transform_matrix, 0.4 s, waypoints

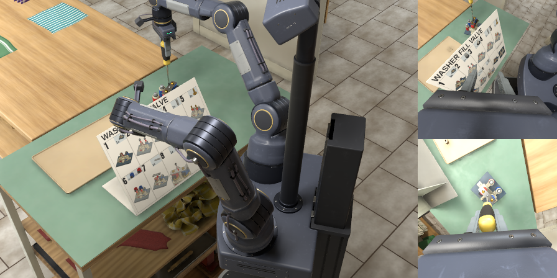R 517 -502 258, -1 0 -100, 65 -76 -1, 29. L 394 -8 340, -1 -67 -74, -100 1 0, 46. Base. Camera -93 1092 1383, 20 -70 -68, -97 -25 -2
right matrix: 0.757 0.654 -0.012 0.517 0.654 -0.757 0.003 -0.502 -0.007 -0.011 -1.000 0.258; gripper: 0.029
left matrix: -0.005 -1.000 -0.006 0.394 -0.742 0.008 -0.670 -0.008 0.671 0.001 -0.742 0.340; gripper: 0.046
base: 0.000 0.000 0.000

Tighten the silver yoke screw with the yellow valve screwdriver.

right matrix: -0.035 0.999 -0.013 0.517 0.999 0.035 -0.006 -0.502 -0.005 -0.013 -1.000 0.257; gripper: 0.000
left matrix: -0.005 -1.000 -0.006 0.394 -0.742 0.008 -0.670 -0.007 0.670 0.001 -0.742 0.340
